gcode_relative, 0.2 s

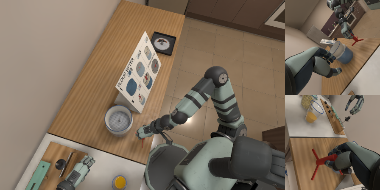R 350 105 105, 2 2 -100, 49 87 3, 15, tips 13 25 104, 18 53 105, 3 54 105, -11 48 103. L 404 382 201, 13 -34 -93, -32 87 -36, 30, tips 13 -18 104, 17 -61 105, 4 -60 105, -10 -61 102. Base. Camera 278 242 957, 28 -32 -91, -67 -74 5

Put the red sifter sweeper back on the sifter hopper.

T1 G91 G1 X5.3 Y-12.7 Z37.1 A0.0 B0.0 C0.0 S0.4
T2 G91 G1 X0.0 Y0.0 Z0.0 A0.0 B0.0 C0.0 S30.2
